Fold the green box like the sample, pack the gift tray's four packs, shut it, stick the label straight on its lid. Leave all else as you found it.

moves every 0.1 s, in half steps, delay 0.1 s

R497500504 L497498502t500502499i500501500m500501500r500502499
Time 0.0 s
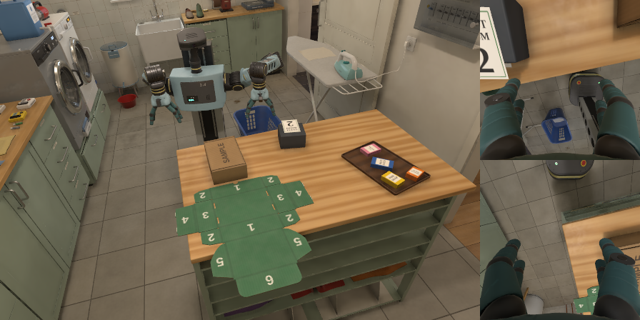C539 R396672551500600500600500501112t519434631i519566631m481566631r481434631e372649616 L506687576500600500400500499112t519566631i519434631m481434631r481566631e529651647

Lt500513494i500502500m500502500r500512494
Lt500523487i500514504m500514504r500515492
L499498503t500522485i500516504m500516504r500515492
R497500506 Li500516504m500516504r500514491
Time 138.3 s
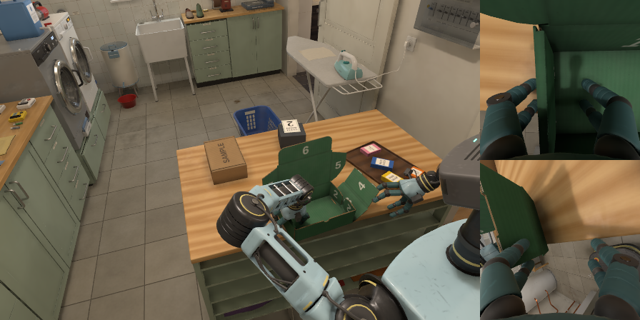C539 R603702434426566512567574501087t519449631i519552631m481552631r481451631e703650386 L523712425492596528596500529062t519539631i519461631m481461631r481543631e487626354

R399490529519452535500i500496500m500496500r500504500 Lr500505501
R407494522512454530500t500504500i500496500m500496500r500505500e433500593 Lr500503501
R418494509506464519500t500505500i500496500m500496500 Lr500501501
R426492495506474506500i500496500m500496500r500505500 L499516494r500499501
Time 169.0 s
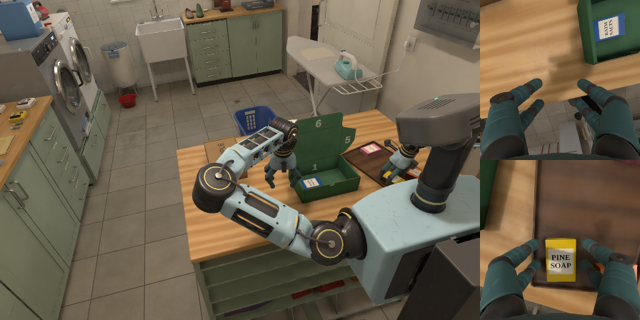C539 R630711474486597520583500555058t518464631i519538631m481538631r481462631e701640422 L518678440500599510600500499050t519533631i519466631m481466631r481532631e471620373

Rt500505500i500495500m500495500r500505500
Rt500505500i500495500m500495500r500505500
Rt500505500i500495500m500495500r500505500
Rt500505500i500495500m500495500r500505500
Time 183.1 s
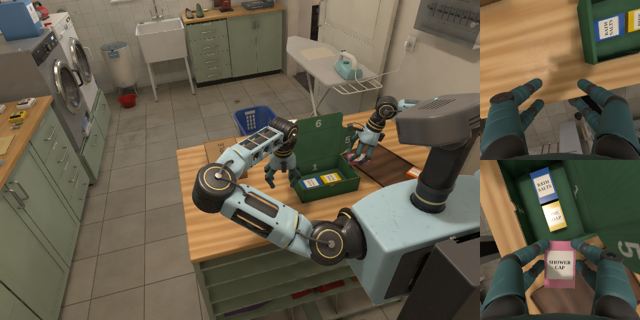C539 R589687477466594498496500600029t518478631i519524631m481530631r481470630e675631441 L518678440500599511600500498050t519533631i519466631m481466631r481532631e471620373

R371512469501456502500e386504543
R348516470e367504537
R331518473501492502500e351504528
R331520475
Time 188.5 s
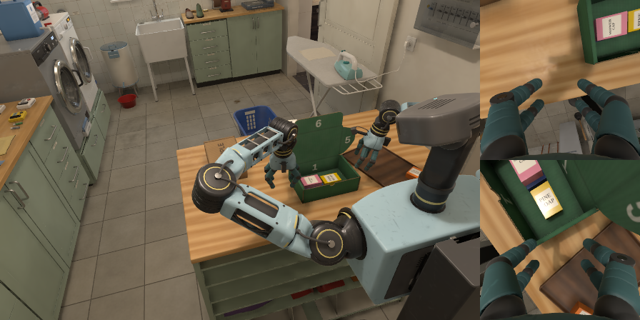C539 R603691477477597510540500592066t518459631i519541631m481542631r481458631e684630435 L518678440501599510600500499050t519533631i519466631m481466631r481532631e471620373

R588512506500598500500e548502462
R586510507500598500500
R587510509499598498500
R587510509499596498500
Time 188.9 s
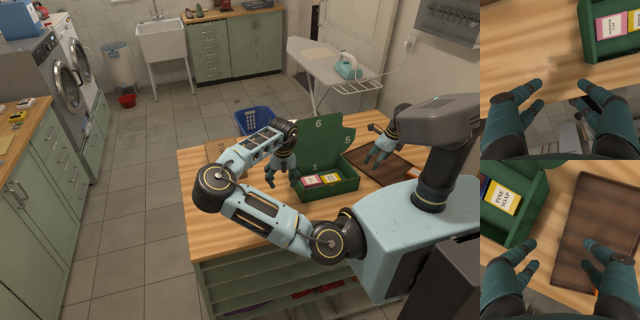C539 R618693479485597520582500558066t518459631i519541631m481542631r481458631e692631429 L518678440501599510600500499050t519533631i519466631m481466631r481532631e471620373

R587512509499596498500
R587512509499598498500
R587510509502598499500e519508480
R587510509502598499500e515506482
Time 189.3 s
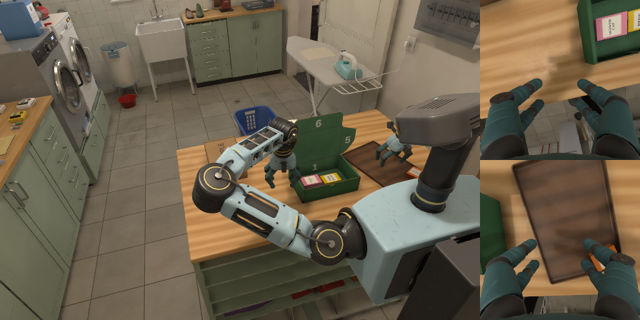C539 R630695481496597524599501514066t518459631i519541631m481542631r481458631e696633426 L518678440500599510600500499050t519533631i519466631m481466631r481532631e471620373

R585510505501598497500
R585512501499598498500e516520487
R584510499499598498500
R582510495499592498500
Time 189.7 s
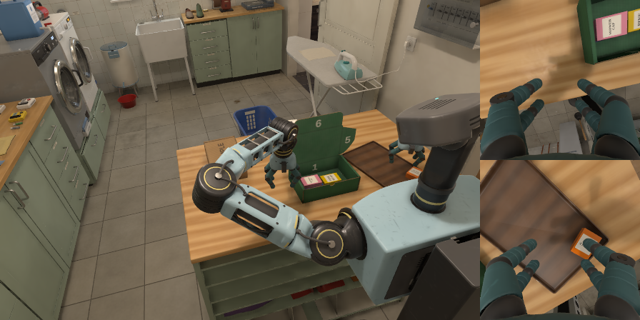C539 R644696482509597522592500461066t518459631i519541631m481542631r481458631e699635422 L518678440500599511600500499050t519533631i519466631m481466631r481532631e471620373

R569512489501570497500
R551512485501544497500
R529508486
R513504490500510500500
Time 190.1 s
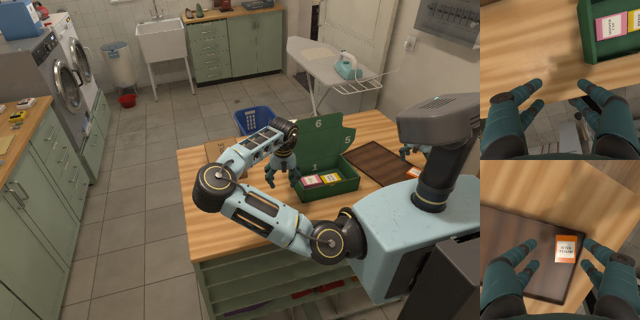C539 R657699480518597516566500425066t518459631i519541631m481542631r481458631e703639419 L518678440500599510600500498050t519533631i519466631m481466631r481532631e471620373

R504500495
hold
hold
hold
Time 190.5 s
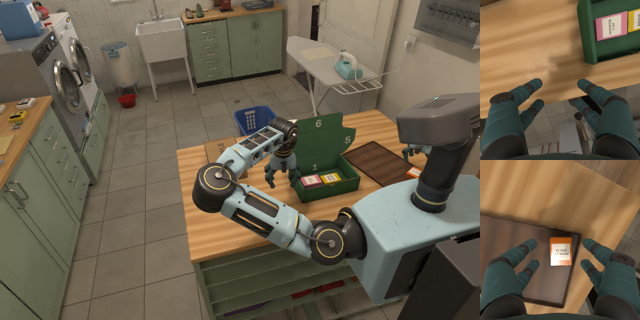C539 R658699480519597515564500423066t518459631i519541631m481542631r481458631e703639418 L518678440500599510600500498050t519533631i519466631m481466631r481532631e471620373

hold
R498498497
R496498497
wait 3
R499528494t500505500i500495500m500495500r500505500
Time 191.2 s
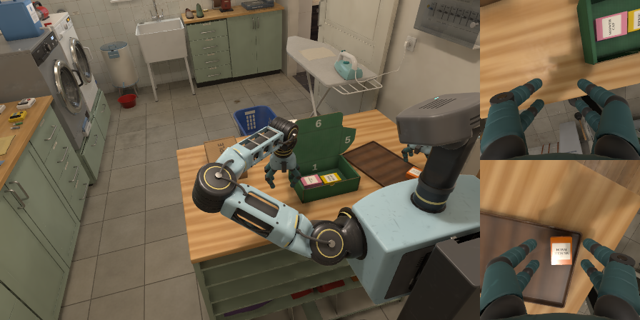C539 R658699480519597516564500423066t518459631i519541631m481542631r481458631e703639419 L518678440500599510600500499050t519533631i519466631m481466631r481532631e471620373

R499554489
R499560489t500505500m500495500r500505500
R499550494t500505500i500495500m500495500r500505500
R498530497t500505500i500495500m500495500r500505500
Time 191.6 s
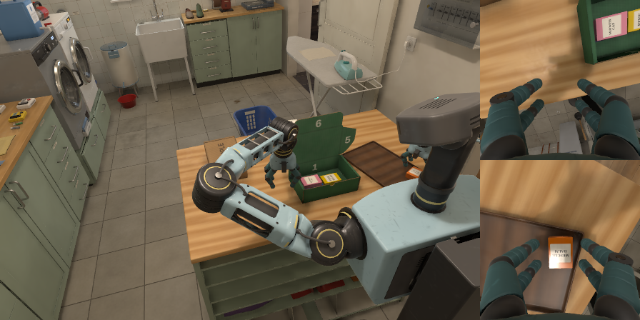C539 R657706479519597515564500423057t518464631i519537631m481537631r481463631e703641419 L518678440500599511600500499050t519533631i519466631m481466631r481532631e471620373

R496516500t500505500i500495500m500495500r500505500
R497508502t500505500i500495500m500495500r500505500
R495504503t500505500i500495500m500495500r500505500
R496504505t500505500i500495500m500495500r500505500
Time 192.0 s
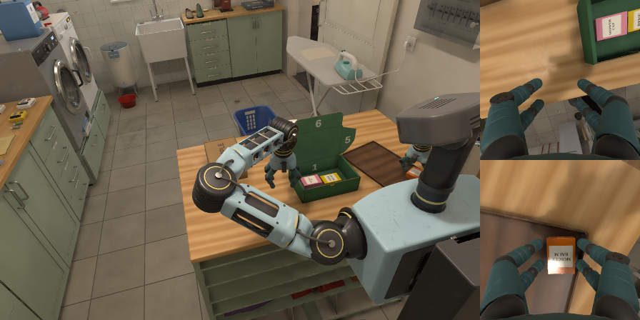C539 R657709479519597515564500423047t518469631i519532631m481532631r481468631e702641420 L518678440500599511600500498050t519533631i519466631m481466631r481532631e471620373

R494506506t500505500i500495500m500495500r500505500
R495506503t500505500i500495500m500499500r500505500
R498506501t500501500i500499500r500501500
Rt500503499i500493498m500492498r500506499
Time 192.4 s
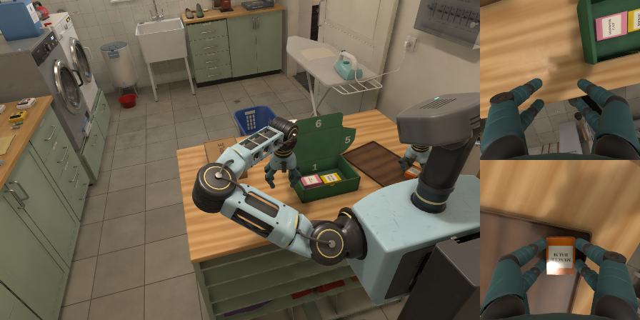C539 R656710480519597516564500423038t519475631i519529632m481530631r481472631e701641421 L518678440500599511600500498050t519533631i519466631m481466631r481532631e471620373

Rt500507498i500486497m500485497r500511497
Rt500509497i500482495m500481495r500515496
R499504498m500483496r500515496
Ri500484496
hold
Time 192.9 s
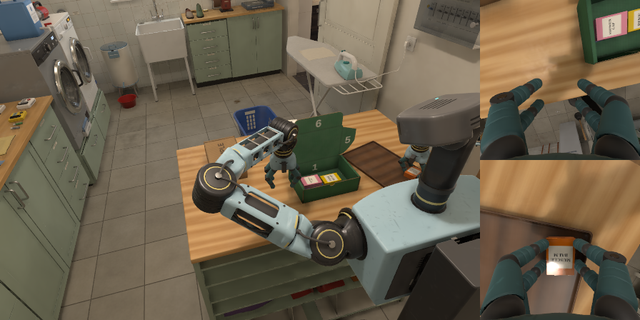C539 R656710480519597516564500423032t519477630i519526630m481528631r481473631e701641421 L518678440500599511600500498050t519533631i519466631m481466631r481532631e471620373

Ri500488497
hold
R502498499
R502486499
R487460498498492501500
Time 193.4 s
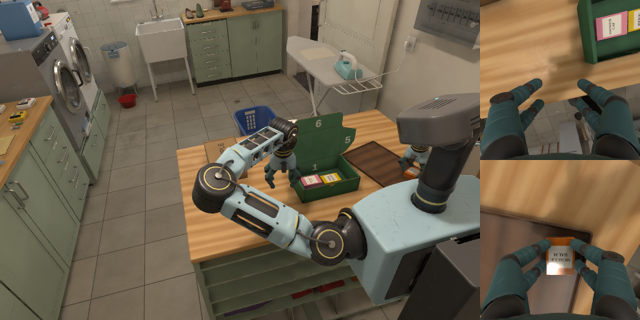C539 R656710480519597516564500423026t519480629i519522629m481528631r481473631e701641421 L518678440500599511600500499050t519533631i519466631m481466631r481532631e471620373

R462430498500480500500
R439418497500458500500
R424430499500434500500
R418450500500416500500
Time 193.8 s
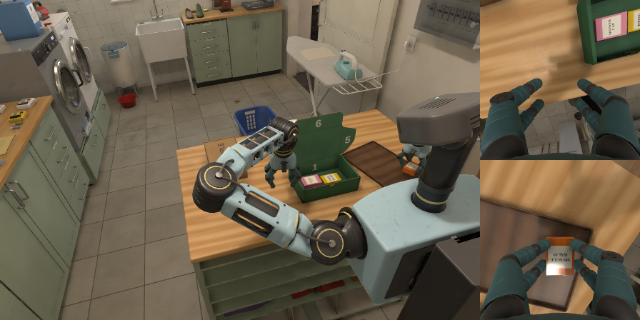C539 R652702480517597517571500430026t519479629i519522629m481528631r481472631e700638422 L518678440500599510600500499050t519533631i519466631m481466631r481532631e471620373

R418466500500406500500
R417474496500402500500
R417480491500400500500
R416482489500400500500
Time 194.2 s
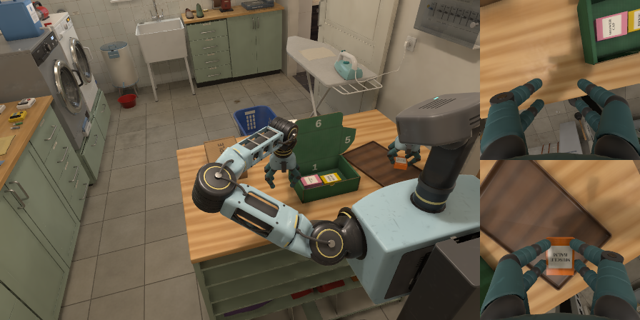C539 R638695481507597523596499472026t519479629i519522630m481528631r481472631e697636425 L518678440500599510600500499050t519533631i519466631m481466631r481532631e471620373

R416484489501400502500
R416486489501400502500e474490524
R416486489499400503500e469486526
R415486488499402503500e464486529
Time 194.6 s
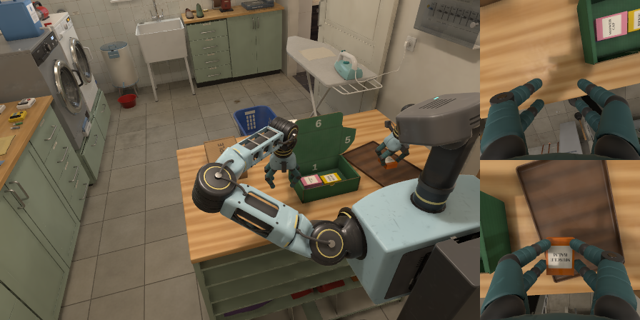C539 R622692479493597523594499533026t518479629i519522630m481528631r481472631e693634430 L518678440500599510600500499050t519533631i519466631m481466631r481532631e471620373

R415486488499402503500e458488532
R415486488501400502500
R416486489501400502500
R415486490501400502500
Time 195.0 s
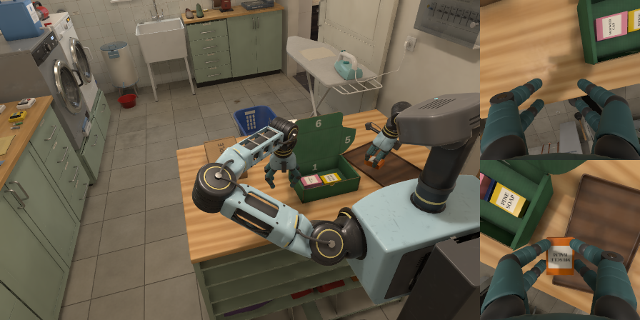C539 R608690478482597515563500578026t519479629i519522630m481528631r481472631e686632435 L518678440500599511600500499050t519533631i519466631m481466631r481532631e471620373

R415486490501400502500
R415486490501400502500
R414486489501400502500
R401496491500414500500e404502542
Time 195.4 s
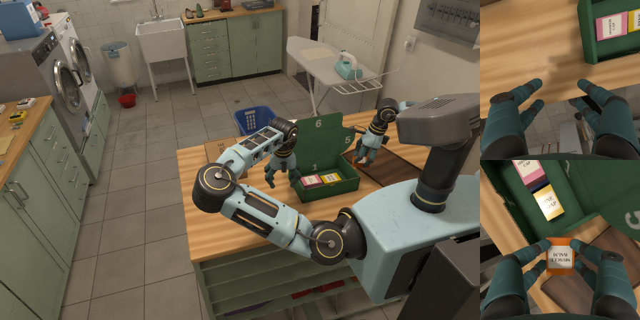C539 R596688477476597505519500598026t519479629i519522630m481528631r481472631e678632440 L518678440500599511600500499050t519533631i519466631m481466631r481532631e471620373

R378512495500438500500e381502541
R375524499501464502500
R394526499
R430518498
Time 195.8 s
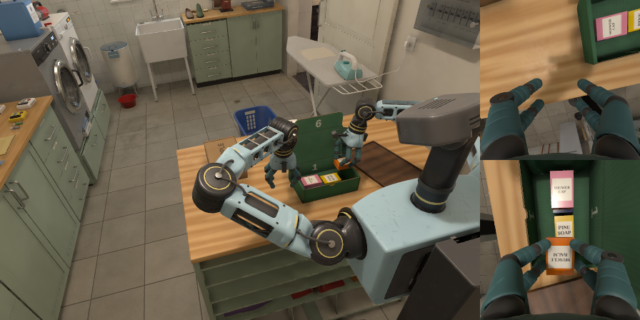C539 R578689476477597495479501598026t519479629i519522630m481528631r481472631e661633447 L518678440500599511600500499050t519533631i519466631m481466631r481532631e471620373

R464510497
hold
hold
hold
